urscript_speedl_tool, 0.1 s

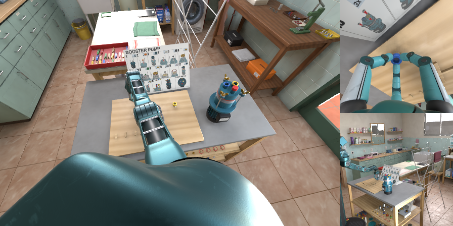R -220 674 554, 0 100 0, 56 0 -83, 21, tips 0 -18 152, 16 9 152, -16 9 152. Base. Head 34 57. Camera 725, 0 84 54, 100 0 0

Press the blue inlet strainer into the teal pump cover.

speedl(in_tool([-0.002, 0.001, -0.103, 0.00, 0.00, 0.00]), a=5)
rq_move(245)
set_thumb([0.000, 0.000, 0.000])
set_index([0.000, 0.000, 0.000])
set_middle([0.000, 0.000, 0.000])
set_base([0.000, 0.000, 0.00])
set_head([0.00, 0.00])
